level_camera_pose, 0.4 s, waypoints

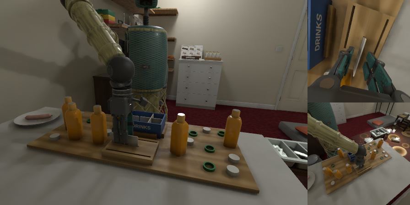R -100 295 507, 1 100 -1, -24 -1 -97, 36. Camera 373, 1 32 95, 100 -3 0
R475574377501600499476499403036

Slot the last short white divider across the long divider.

R475574377501600499476499403001
